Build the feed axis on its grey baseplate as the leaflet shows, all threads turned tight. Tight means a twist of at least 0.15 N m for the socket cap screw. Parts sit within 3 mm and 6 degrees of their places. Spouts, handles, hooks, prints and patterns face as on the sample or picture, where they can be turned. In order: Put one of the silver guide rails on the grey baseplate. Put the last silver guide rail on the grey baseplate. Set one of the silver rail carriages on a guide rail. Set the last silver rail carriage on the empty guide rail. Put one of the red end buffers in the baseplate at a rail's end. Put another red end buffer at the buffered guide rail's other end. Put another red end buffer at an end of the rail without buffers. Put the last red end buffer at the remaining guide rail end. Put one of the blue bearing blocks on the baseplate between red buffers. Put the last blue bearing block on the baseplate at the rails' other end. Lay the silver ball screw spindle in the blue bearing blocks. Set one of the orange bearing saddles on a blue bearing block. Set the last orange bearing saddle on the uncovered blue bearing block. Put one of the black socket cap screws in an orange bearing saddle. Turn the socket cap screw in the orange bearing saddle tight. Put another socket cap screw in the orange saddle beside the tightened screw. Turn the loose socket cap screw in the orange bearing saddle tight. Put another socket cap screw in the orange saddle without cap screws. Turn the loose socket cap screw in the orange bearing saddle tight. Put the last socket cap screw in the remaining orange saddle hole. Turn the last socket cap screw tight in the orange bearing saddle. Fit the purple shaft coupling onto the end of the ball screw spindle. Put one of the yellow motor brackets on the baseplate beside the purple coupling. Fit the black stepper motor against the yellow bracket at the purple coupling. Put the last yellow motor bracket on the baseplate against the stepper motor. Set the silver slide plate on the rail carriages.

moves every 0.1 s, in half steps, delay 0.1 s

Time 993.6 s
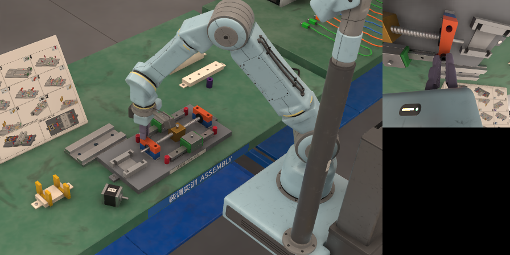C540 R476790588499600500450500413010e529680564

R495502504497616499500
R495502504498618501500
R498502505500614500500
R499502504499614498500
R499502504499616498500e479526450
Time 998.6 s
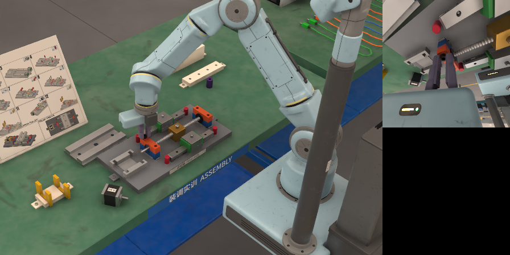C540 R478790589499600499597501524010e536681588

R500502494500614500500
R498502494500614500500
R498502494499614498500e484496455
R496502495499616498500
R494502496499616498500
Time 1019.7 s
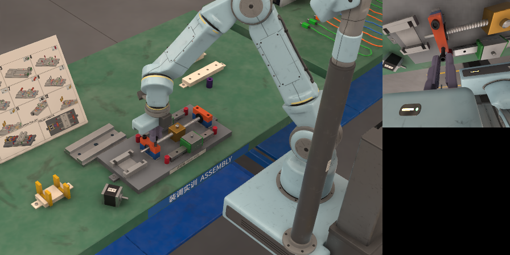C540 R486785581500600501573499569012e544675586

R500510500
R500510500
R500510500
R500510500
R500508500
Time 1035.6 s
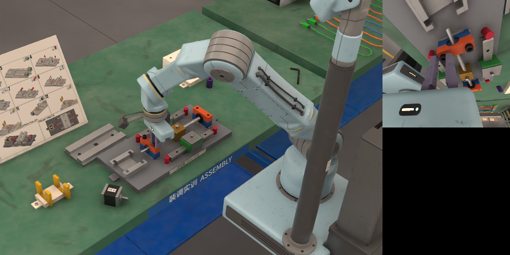C540 R484790582500600501451500587019e527685537

R496502499500434500500
R495502498500408500500
R494502496500390500500
R495500493499386503500
R499500492499384503500
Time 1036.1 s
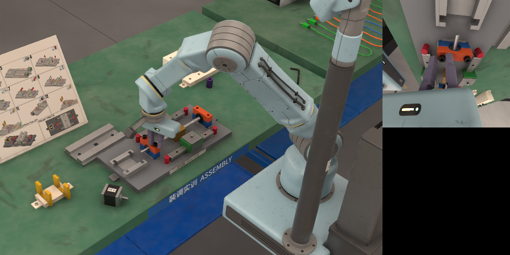C540 R483791581500600500408500538019e529682545

R501498491500382500500
R501498491502384499500
R504500492501386502500
R507500495501386502500
R507500495500384500500
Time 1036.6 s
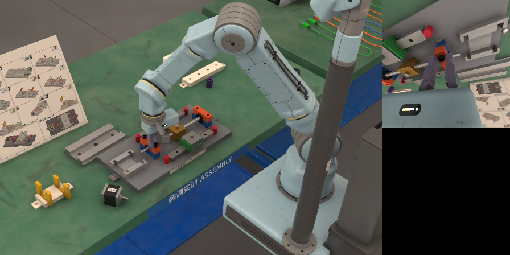C540 R483791579499600499432499427019e534677559

R507500495500384500500
R510498499501384502500e514494533
R511498500501384502500
R507500502501382502500
R506500506500384500500
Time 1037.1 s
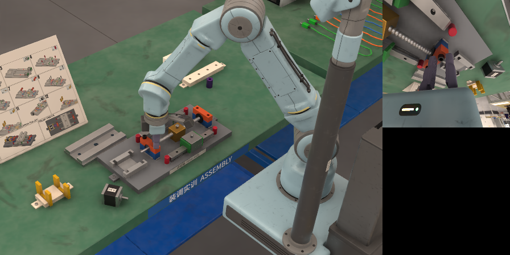C540 R486790578499600499536499407019e538675570

R506500506500386500500
R506500506501384502500
R505500507501386502500
R503500509500384500500
R499500509500384500500
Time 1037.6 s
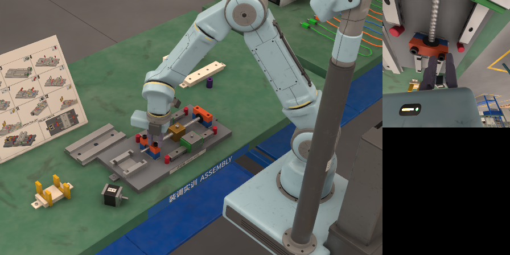C540 R487790580499600499600501491019e540676582

R497500510500384500500
R496500508500386500500e504510537
R494502506500388500500
R495502504500400500500
R494500502498420501482
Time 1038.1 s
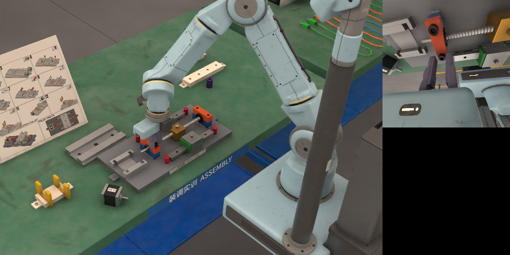C540 R486790582500600499555501584019e542679592

R496500499498456501500
R497500497500486500500
hold
hold
R502500499500532500500
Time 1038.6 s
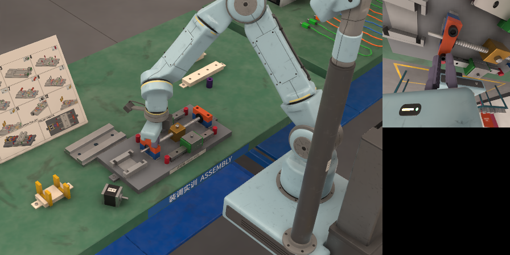C540 R485790581499600499529502596011e542680594

R504502499500566500500
R503502497500592500500
R505502496500608500500
R504502494500614500500
R502502495499618498500e491490450
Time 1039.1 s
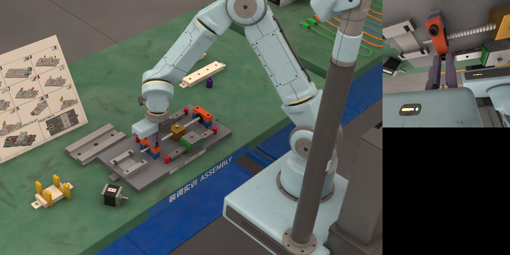C540 R486790581499600499587502550010e541677586

R502502493499618498500
R500502494501618497500
R500502494501616497500
R498502494499614498500
R496502495500616500500
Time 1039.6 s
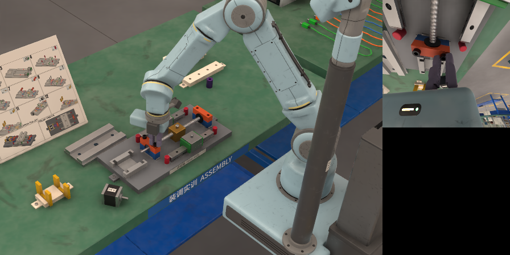C540 R486790580499600499583500444010e538675574

R496502495499618498500
R494502496499618498500
R495502498499616498500
R495502498499616498500e484506455
R496502499499616498500
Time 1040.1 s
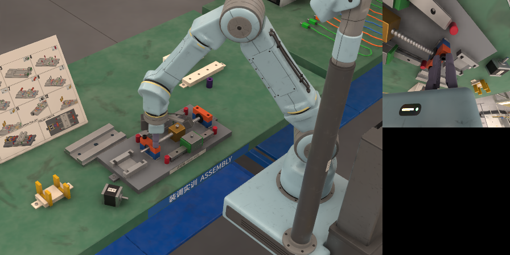C540 R485790579499600500487500401010e535676563

R496502499499618498500
R496502501499618498500
R496502501497614499500
R497502503497618499500
R499502503499616498500e484518453
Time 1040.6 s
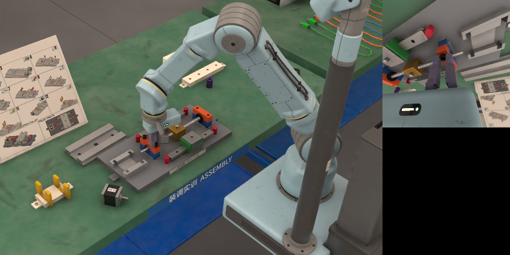C540 R484790580500600500409500458010e533678554

R499502503499616498500
R501504504500616500500
R501504504500614500500
R501504502500600500500
R501502502500578500510
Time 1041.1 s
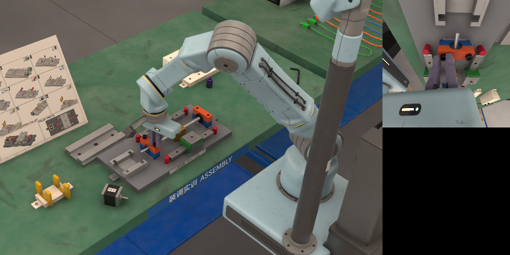C540 R484790582500600500428500569010e528684540

R500502500498546501508
R500504500500510500500
R498502501500470500500
R496502499500434500500e502490525
R495502498500406500500
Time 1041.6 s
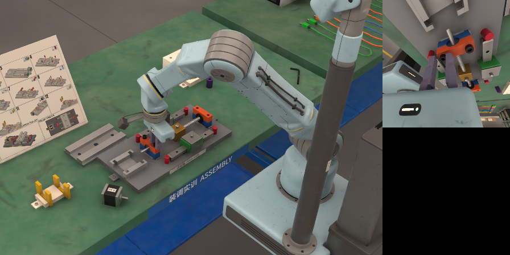C540 R484790582500600500443500582019e527685539

R495502493500390500500
R498500494500384500500
R498500494501382502500
R499498492501384502500
R503498490500384500500
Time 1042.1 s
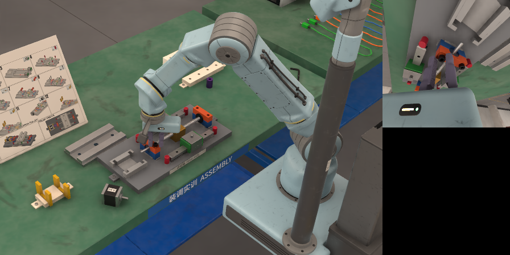C540 R483791580500600500400500495019e530680550

R504500492500386500500
R504500494501386502500
R507500495501386502500
R509500497500384500500
R510498499500386500500
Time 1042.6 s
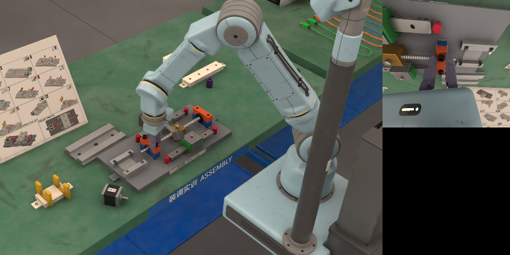C540 R484791578499600499471499404019e535676564

R509498501501386502500
R508500504501384502500e512498534
R508500504500384500500
R506500504500386500500
R505500509501384502500
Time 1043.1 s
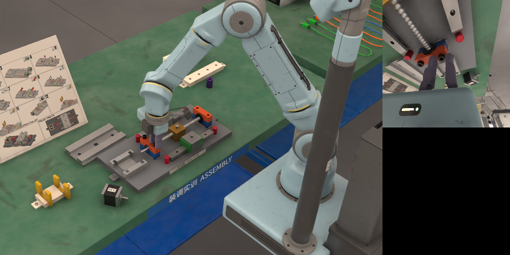C540 R486790578500600499573499432019e539675575

R505500509501386502500
R503500508500386500500
R499500509500382500500
R497502510500386500500
R496500508500386500500
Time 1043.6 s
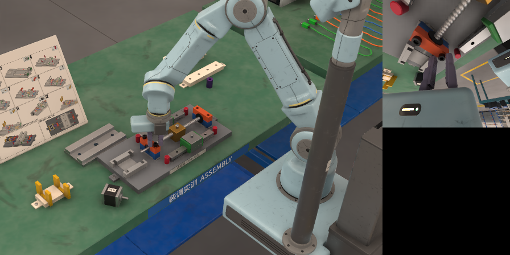C540 R487790581500600499594501535019e541677587

R496500506500388500500
R495500504500402500500
R494500502498424501482e501508521
R496502499498456501500
R497502497
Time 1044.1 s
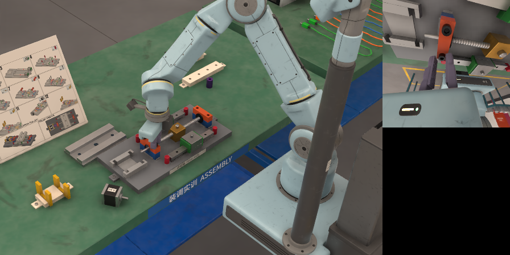C540 R485790582500600498531502595013e542680594

hold
R500500500
hold
hold
R502502499500532500500
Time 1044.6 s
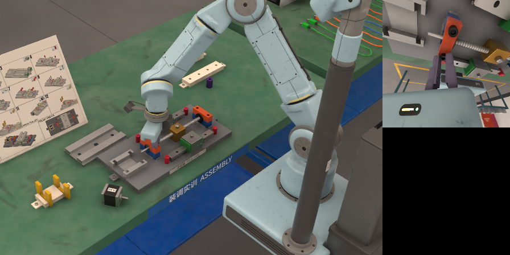C540 R485790581499600498529502596010e541680594

R504502499500566500500
R503502497500592500500
R503502497502608499500
R502502495501614497500
R502502495499618498500
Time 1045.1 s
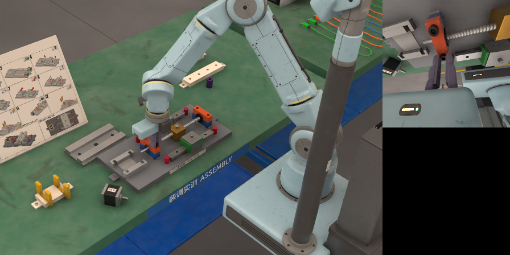C540 R486790581499600499581501559010e541678588

R502502495500618500500
R500502494500618500500
R500502494499614498500
R498502494499614498500e488498453
R498502494499616498500
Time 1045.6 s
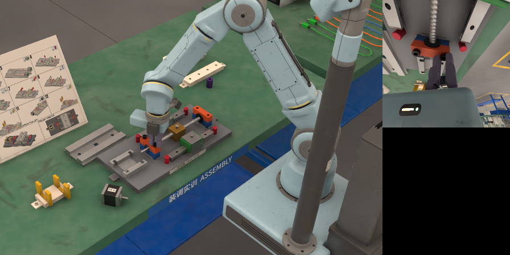C540 R486791579499600499582500443010e538675574

R496502495499616498500
R497502497499618498500
R495502498499610498500
R497502497499588498500
R497502499499566498500
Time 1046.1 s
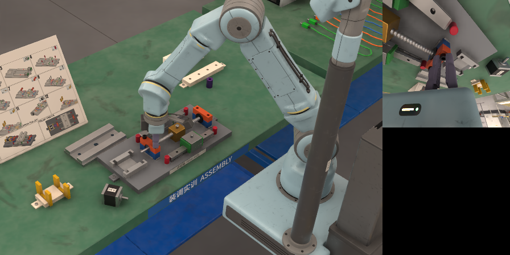C540 R485791579499600500490500401010e536676564

R497502499499564498500
R497502499497572499500
R497502499497578499500
R497502499497580499500
R498502501497578499500e486510467
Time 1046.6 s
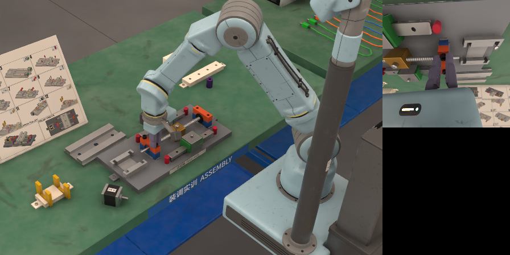C540 R484791580499600500429499429010e533677558

R498502501499578498500
R498502501499578498500
R498502501498578501500
R498502501498578501500
R498502501499576498500
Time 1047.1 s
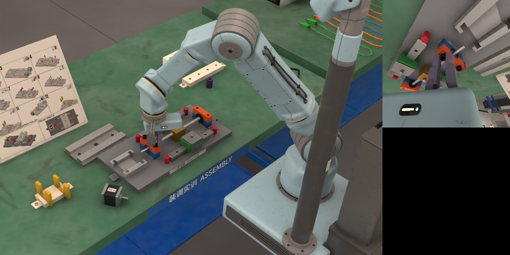C540 R484791580499600500401499489010e531679550

R499500498500472500500
hold
hold
hold
hold
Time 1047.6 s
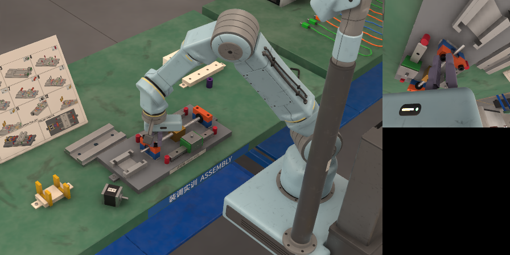C540 R484791580500600500400500493010e531679550

R499502503502518499500
R498504505502540499500
R498504505500558500500
R498504505500570500500
R499504504500574500500
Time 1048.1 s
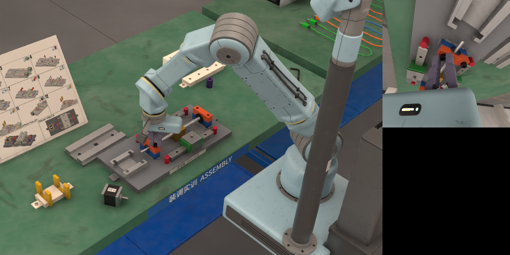C540 R484791581500600500403500525012e529681546

R502504506500574500500
R502504506500576500500e487518462
R502504506502572499500
R501504504502562499500
R501504504501550502500
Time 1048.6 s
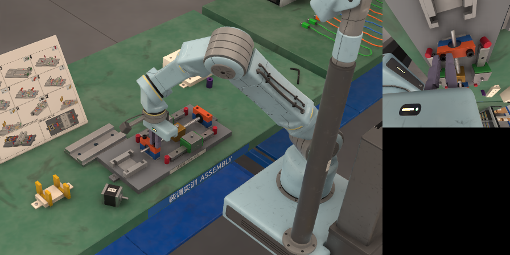C540 R484791582500600501436500577011e527685538

R501504504501528502500
R499504503500510500500
R499504503
hold
R500500500500500500500
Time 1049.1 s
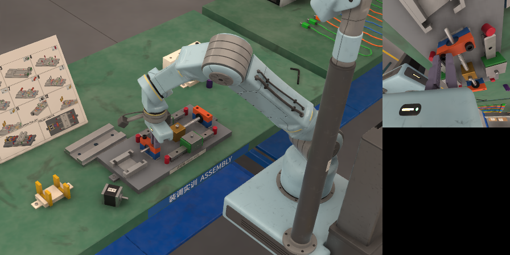C540 R484791582500600501456500590011e526686536

hold
hold
hold
R500500500500500500510
hold
hold
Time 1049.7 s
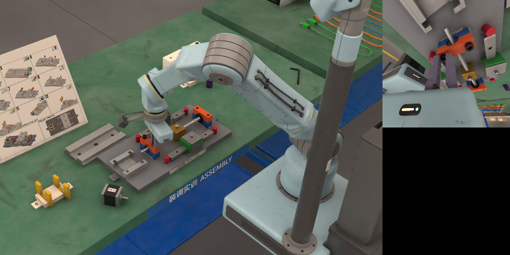C540 R484791582500600501455499589019e526686536

hold
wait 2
R499500503
R498496507500498500500
R499480515500492500500
R504466528500482500500
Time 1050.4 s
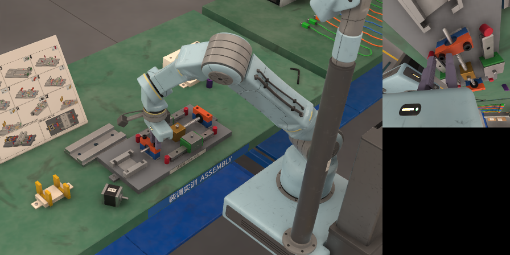C540 R484790583500600501454500589021e526686536

R512468559501462502500
R519478591500444500500
R521490609502432499500
R522496617502426499500
R523498621500424500500
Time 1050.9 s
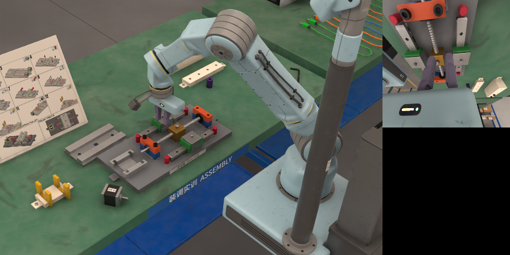C540 R489784608500600501415499552021e529680558

R523500621500424500500
R524500619500424500500
R524500619502424499500
R522500619502426499500
R522498617500426500500
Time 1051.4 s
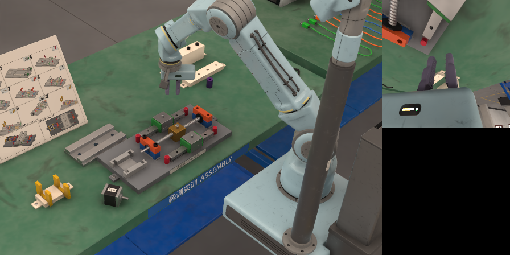C540 R495784641500600500402500482021e532683586

R525500620501424502500
R526500622501424502500
R522500619502424499500
R522500619502424499500
R522500619501424502500
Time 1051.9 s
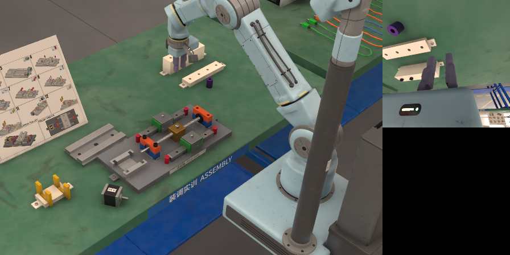C540 R501784675500600500438500421021e539693613

R524500617501428502500
R522500611502430499500
R519500603502434499500
R517502591501442502500
R514506576501452502500
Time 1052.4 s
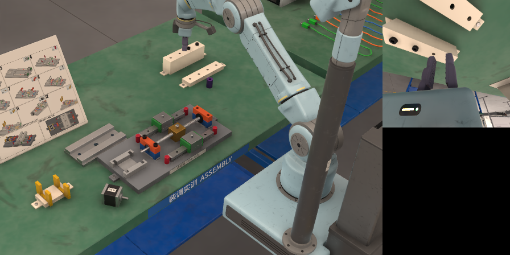C540 R507784704499600500497500400021e546712635

R510506566502456499500
R508514548502468499500
R506522530500480500500
R501516515
R499508504500498500500
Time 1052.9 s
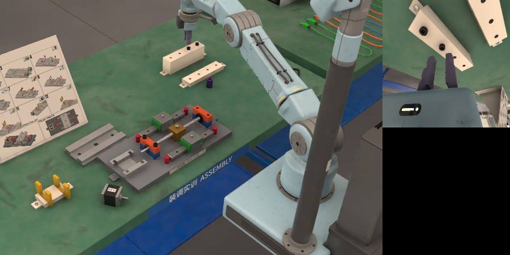C540 R509787716499600500523500403021e548729644

R500500500
hold
hold
hold
R502504499
R504512499
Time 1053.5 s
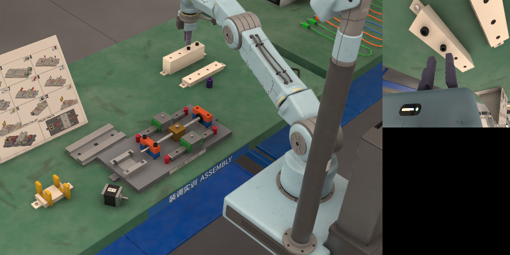C540 R509788716499600500523500403021e548729644

R508518497
R506520498
R503520501
R501516502
R501508502
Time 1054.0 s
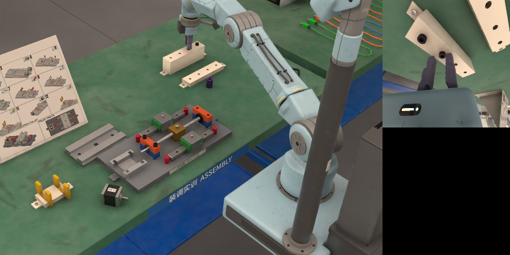C540 R511793716499600500523500403021e548729644

hold
R498502501
R498502501500500500479
hold
R500502500
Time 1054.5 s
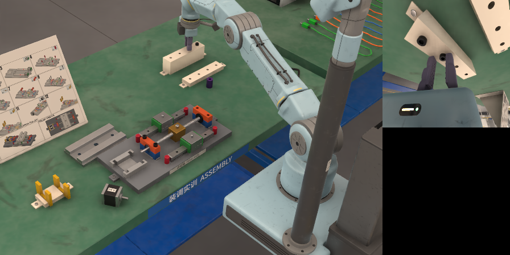C540 R511793716499600500523500403019e548730644

hold
hold
hold
hold
hold
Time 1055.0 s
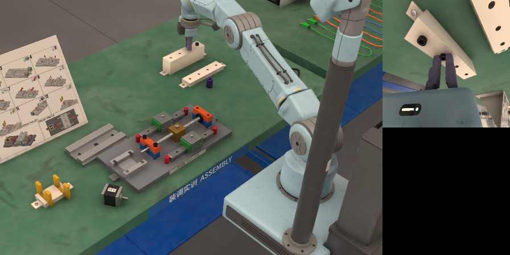C540 R510793716499600500523501403010e548730644

R500492500
R499480503
R499454503
R499430498500498500500
R502414482500490500500
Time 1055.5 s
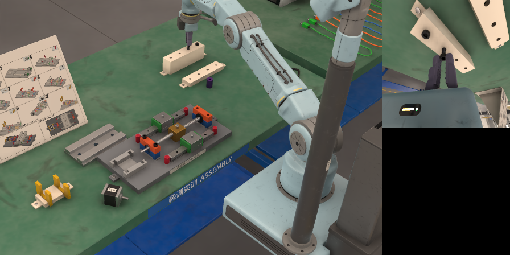C540 R510786716499600500523500403010e548729644

R505414466500482500500
R508438451500472500500
R510466444500466500500
R508480438500464500500
R511482433500462500500e518420449
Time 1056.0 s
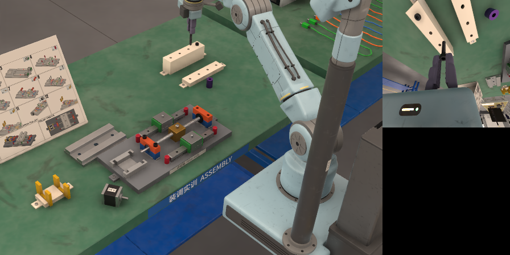C540 R512769703499600501549501413010e553704633

R512490420500454500500e523420445
R513496409500446500500e529422443
R516498399498440501500
R519500383498432501500
R521500376500428500500
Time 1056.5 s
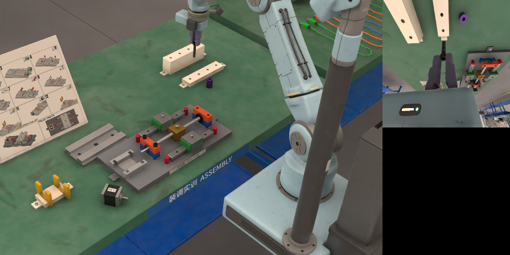C540 R516768677498600500587501451010e562682616

R520500375500426500500
R519500371499424498500
R520500370499424498500
R519502373498426501500
R520504375498428501500
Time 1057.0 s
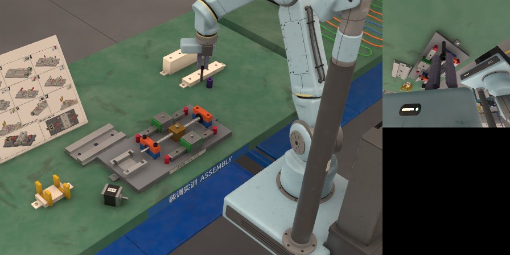C540 R521767645499600500599501514010e570670601

R518516388499434498500
R515536408499446498500
R511542439497464499500
R504532469498482501500e500504511
R499518492e501506516
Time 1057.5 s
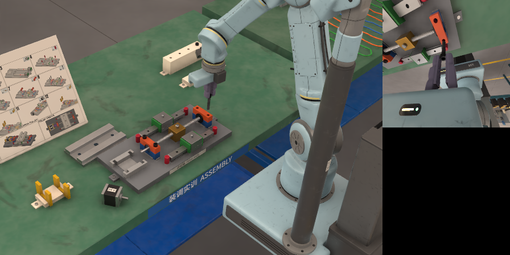C540 R525774620499600500580501560010e575664590

hold
R499502498500500500500
hold
hold
R501502502
R501506502
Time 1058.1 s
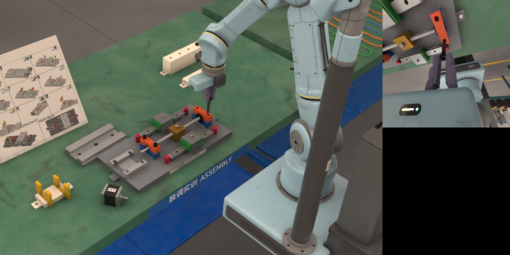C540 R525776620499600499580502560010e575665592

R500510500501500497500
R500510500
R500510500
R500510500
R500512500
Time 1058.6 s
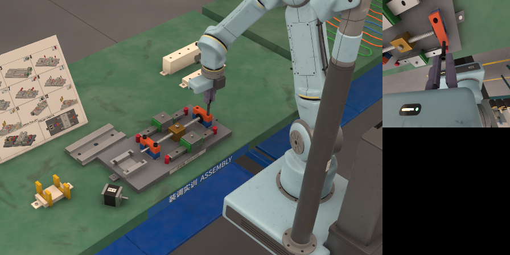C540 R525779620500600500580500560010e573666594

R500510500
R500510500
R500510500
R500510500
R502510499
